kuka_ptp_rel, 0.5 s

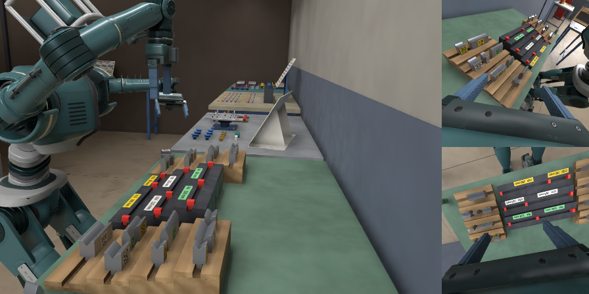R joints 120 33 -81 95 -61 111 -110, 397 -126 368, 0 0 -100, 0 100 0, 110. L joints 94 114 -92 94 -35 89 -82, 281 481 209, 32 -78 -55, -90 -42 8, 110. Torso joints 346. Base. Camera 665 -1099 470, -11 96 -24, 99 11 3

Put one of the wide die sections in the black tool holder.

L: PTP_REL {A1 -1.13, A2 2.84, A3 -0.44, A4 -2.82, A5 -5.07, A6 5.30, A7 -10.61}
